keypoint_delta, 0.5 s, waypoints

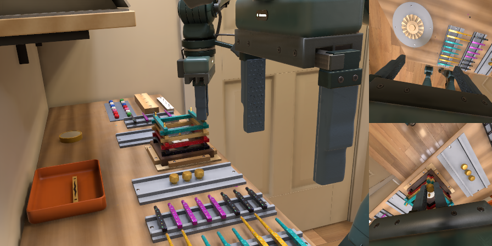R 26 223 728, 0 100 0, -19 0 -98, 17. L 82 120 298, 0 100 0, -28 0 96, 110. Base. Camera 322, -2 32 95, 100 6 0

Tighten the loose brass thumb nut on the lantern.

R500500500522500469479500532 B500500500
